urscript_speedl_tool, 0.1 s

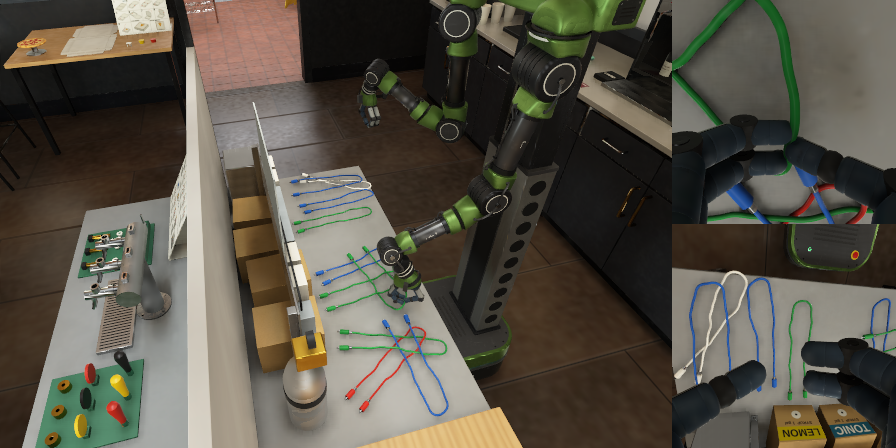R 118 877 1600, 5 98 -18, 43 -18 -88, 23, tips 0 -21 129, 12 20 130, -12 20 131. L 209 1193 940, -4 100 -1, 95 3 -30, 0, tips 0 10 127, 12 -3 129, -12 -4 129. Base. Camera 1229, -1 66 75, 100 2 0

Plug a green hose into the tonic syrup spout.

speedl(in_tool([0.004, 0.001, -0.001, 0.00, 0.00, 0.00]), a=5) # right
rq_move(208) # right
set_thumb([0.000, 0.000, 0.000]) # right
set_index([0.000, 0.000, 0.000]) # right
set_middle([0.000, 0.000, 0.000]) # right
speedl(in_tool([0.009, -0.121, -0.202, 0.41, -0.19, 0.17]), a=5) # left
rq_move(255) # left
set_thumb([0.000, 0.000, 0.000]) # left
set_index([0.000, 0.000, 0.000]) # left
set_middle([0.000, 0.000, 0.000]) # left
set_base([0.000, 0.000, 0.00])
